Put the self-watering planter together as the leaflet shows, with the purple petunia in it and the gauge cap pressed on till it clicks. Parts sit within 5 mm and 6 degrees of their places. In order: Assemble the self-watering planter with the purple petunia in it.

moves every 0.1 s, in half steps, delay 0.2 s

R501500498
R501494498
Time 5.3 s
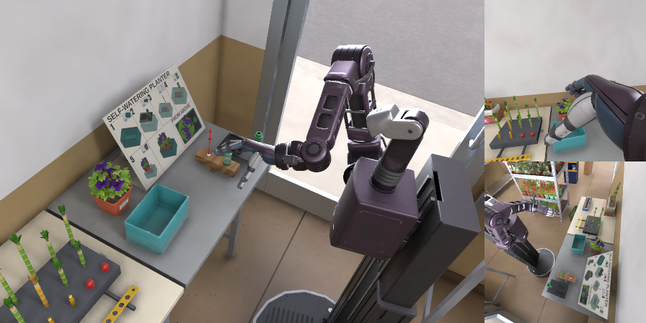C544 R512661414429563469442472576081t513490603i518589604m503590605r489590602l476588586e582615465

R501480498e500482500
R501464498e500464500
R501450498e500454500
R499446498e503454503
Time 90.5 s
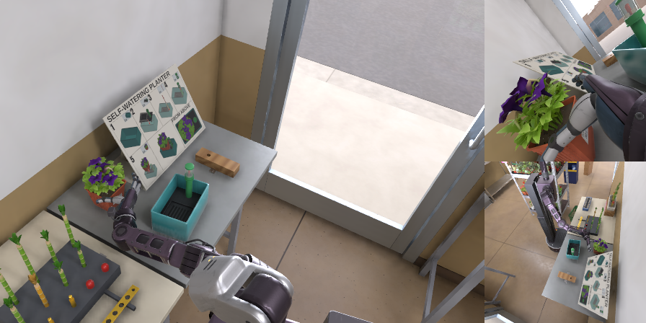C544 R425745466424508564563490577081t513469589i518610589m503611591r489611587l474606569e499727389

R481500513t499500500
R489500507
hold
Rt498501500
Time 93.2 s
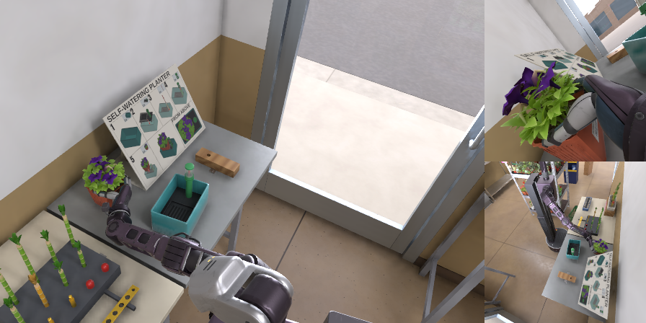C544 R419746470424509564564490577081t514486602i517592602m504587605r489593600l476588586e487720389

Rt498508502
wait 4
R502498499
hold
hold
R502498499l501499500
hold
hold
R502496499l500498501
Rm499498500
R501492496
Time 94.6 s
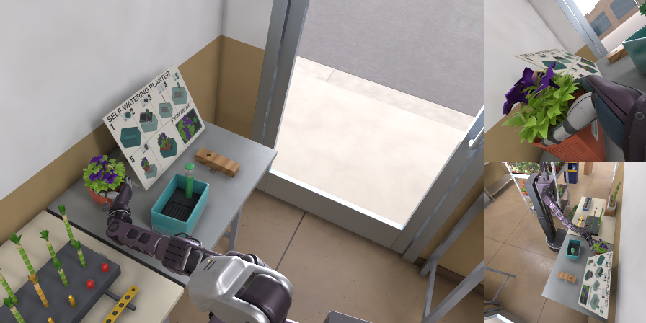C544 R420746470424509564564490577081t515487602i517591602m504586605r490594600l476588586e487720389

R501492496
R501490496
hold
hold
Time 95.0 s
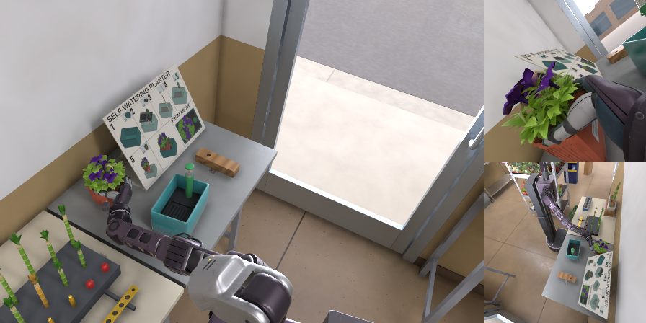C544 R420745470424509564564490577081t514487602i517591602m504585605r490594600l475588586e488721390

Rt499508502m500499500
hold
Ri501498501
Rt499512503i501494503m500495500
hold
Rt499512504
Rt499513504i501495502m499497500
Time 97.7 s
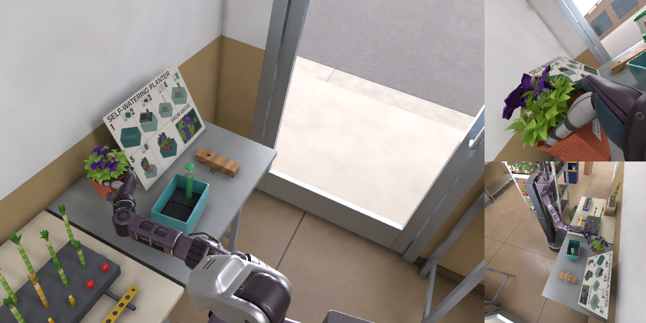C544 R426730469423508563562491578081t511488603i515587605m504579605r490594600l476588586e502725393

R578432476503492503500
R590446473503492505500
R597468471503492505500
R601482470505492506500
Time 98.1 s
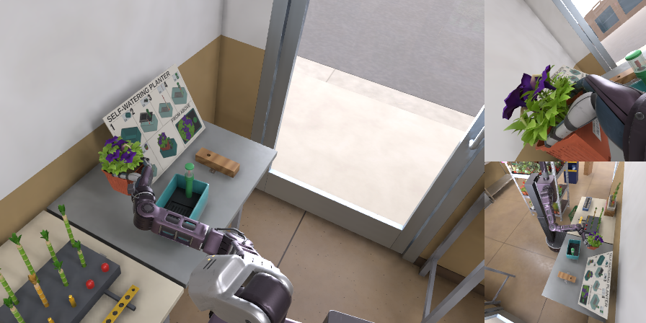C544 R440716464419506559558491581081t511488603i515587605m504579605r490594600l476588586e522725398

R603492469505494504500
R605494471503494503500e615478478
R603496470503494503500e612476469
R596498473503494503500e598480459
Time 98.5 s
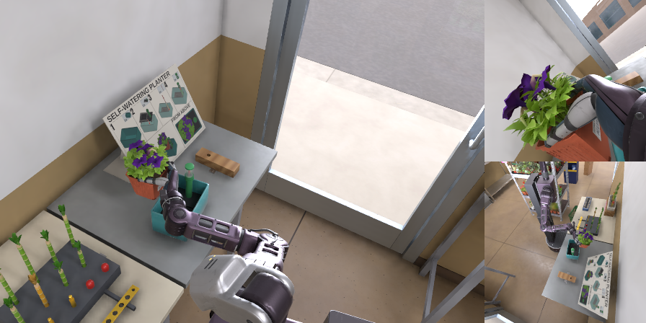C544 R461713458416503554554490584081t511488603i515587605m504579605r490594600l476588586e545723398

R580506478503496503500e578488455
R557512484
R532516491501500502500
R509514497
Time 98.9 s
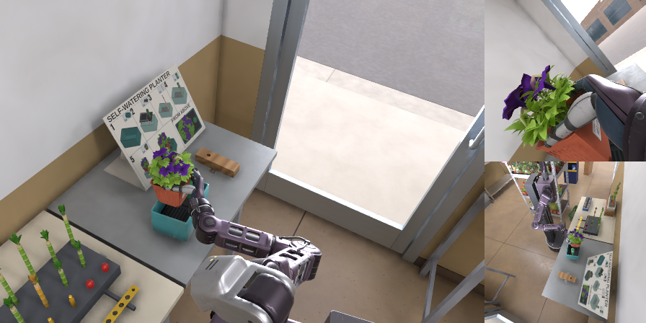C544 R478714453414501551550490586081t511488603i515587605m504579605r490594600l476588586e565718390

hold
R498502499
hold
hold
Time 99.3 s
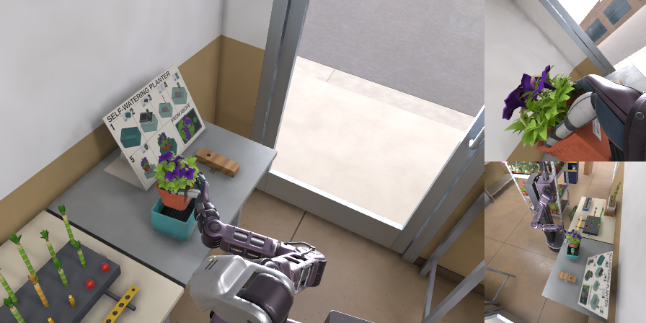C544 R481716452414501551550490586081t511488603i515587605m504579605r490594600l476588586e568719386

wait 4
R497498497
hold
hold
R499498498
hold
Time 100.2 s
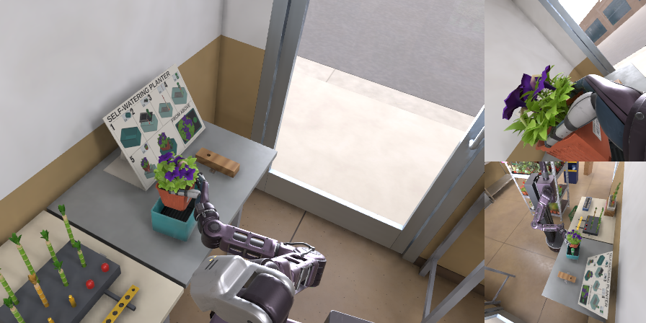C544 R481716452414501551551490586081t511488603i515587605m504579605r490594600l476588586e568719386

hold
R498514499
R498530499500498500500
R498542499
R499546498502498501500
R501548498
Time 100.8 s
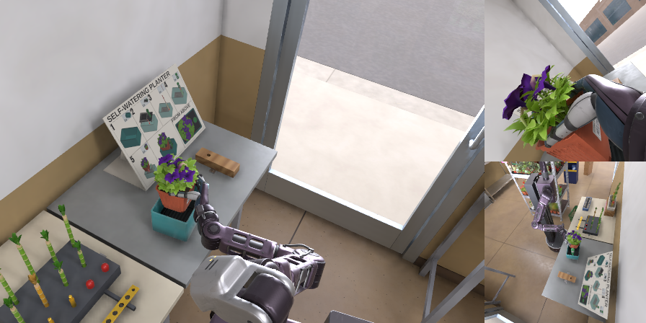C544 R481719452414501551551490586081t511488603i515587605m504579605r490594600l476588586e567721385

R499546498
R499536498
R499526498
R502516499
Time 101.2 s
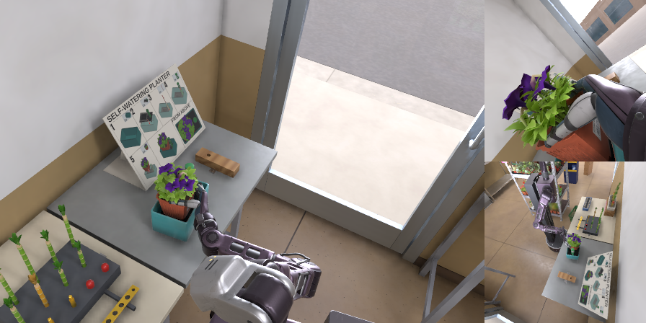C544 R481729453413500550550490586081t511488603i515587605m504579605r490594600l476588586e565726381

R502510499
R501510498
R500508500
R500506500
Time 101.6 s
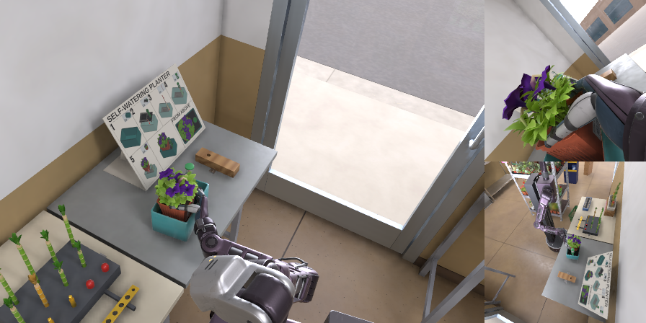C544 R481734453413500550550490586081t511488603i515587605m504579605r490594600l476588586e564727379

Rr499500500l500499501
Rt501504501i502503499m500507498r500504498l499502499
R499502502t502492496i502514493m500516495r500508495l498510493
R501502502t504483489i502517489m499525490r500511492l498512490
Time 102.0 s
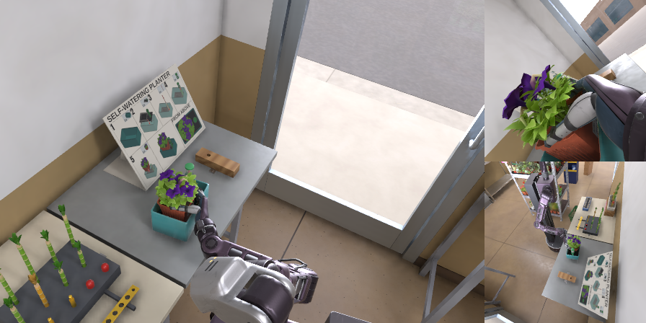C544 R481735453413500550549489586081t512488603i516587605m504579605r490594600l477588586e564728379

R501500502499500502500t501482488i502516490l497514487
Rt502485488i501511491m500516492r500508494l497511489
R498498499t502489488m500508495l497507491
R499498498t503494491i500502498
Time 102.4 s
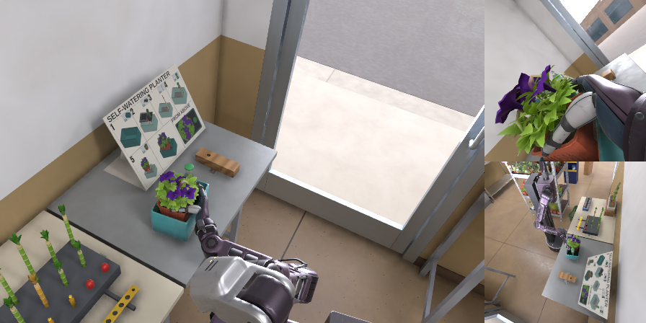C544 R481735453413500550550490586081t513477597i517603596m503601597r490604593l477599577e564728379

Rt503499498l499503495
R498498499t503500498
R498498499t495502501
R498498499t495502501l500501499
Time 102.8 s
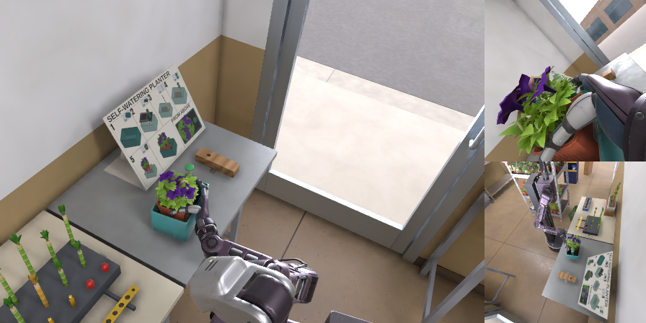C544 R481735453413500550549490586081t516468589i518608591m503608593r490609590l475604571e564728379

R500498500t494502502l500499501
Rt496502501
R501500498
R511500491t497501501l500500501
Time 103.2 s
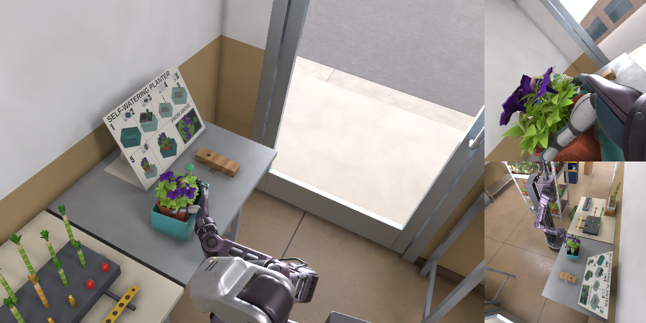C544 R481735453413500550550490586081t514470589i518608592m503609592r490609590l474605570e564727379

R524500484
R531500480
R534496479
R539492474t500499500
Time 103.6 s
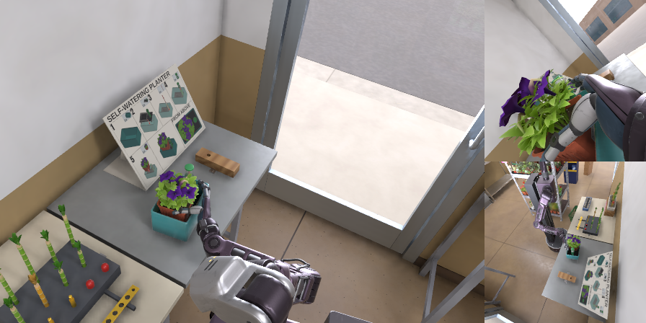C544 R483735453413500550550490586081t512471591i518608592m503609592r490609590l474605570e566727378

R547484470t502498499i500501499m500502499r500502498l499502498
R554464466e558460476
R557442465t502498498i500502498r500502498l499502497
R546422472m500501499
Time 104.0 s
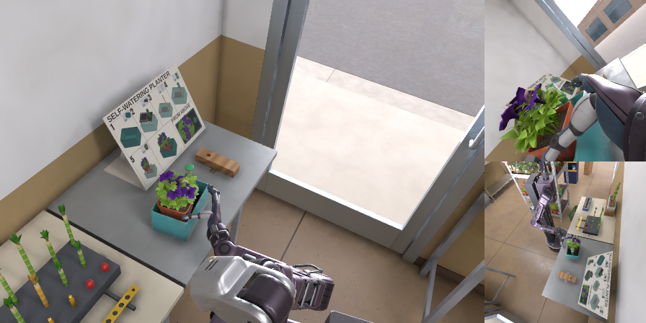C544 R492733447413500550550490586081t511470591i518608591m503609592r490609589l475603572e574724372

R531414480l500501499e542460479
R514426488e521482479
R504446493e510496482
R501472498e502502492
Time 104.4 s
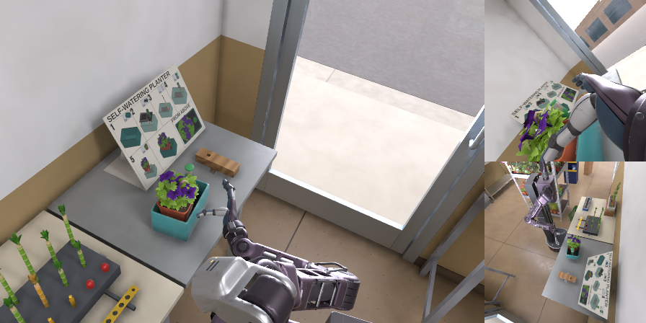C544 R502719442413500550549490586081t513469589i518610590m503611591r490611587l474605569e585713368

R498490499e501502496
Re501502498
hold
hold
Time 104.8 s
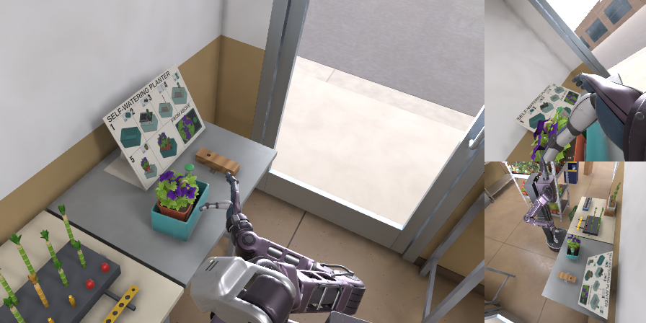C544 R503712441413500550549490586081t513469589i518610590m503611591r490611587l474606569e586713366

hold
hold
hold
hold
